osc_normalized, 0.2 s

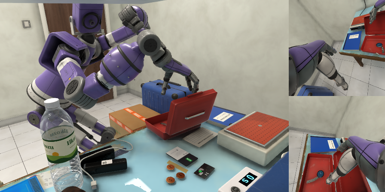R 602 -346 171, -1 20 -98, 96 26 4, 94, tips 15 -8 124, 21 99 126, 4 103 125, -12 102 121. L 477 -86 254, 0 0 -100, -100 0 0, 96, tips 15 12 123, 21 -106 124, 4 -106 125, -13 -107 122. Camera 590 -1083 416, -15 93 -34, 99 14 -5

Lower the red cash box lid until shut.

[0.012, -0.039, 0.093, 0.033, -0.012, -0.195, -0.82, 0.000, -0.038, -0.012, -0.001, 0.020, -0.008, 0.000, 0.001, -0.003, 0.000, -0.002, -0.002, 0.000, 0.000, 0.000, 0.000, 0.000, 0.000, -1.00, 0.000, 0.000, 0.000, 0.000, 0.000, 0.000, 0.000, 0.000, 0.000, 0.000, 0.000, 0.000]
